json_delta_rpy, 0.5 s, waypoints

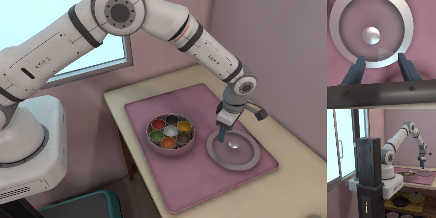R 696 -109 93, -1 0 -100, -83 -56 1, 59. Base. Camera 340 -521 680, 22 70 -68, 95 -32 -2

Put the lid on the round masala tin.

{"arm": {"position": {"x": 39.0, "y": -16.6, "z": -17.3}, "rotation": {"roll": -0.1, "pitch": -0.3, "yaw": 0.0}}, "base": {"forward": -0.1, "left": 0.0, "turn_left": 0.0}}
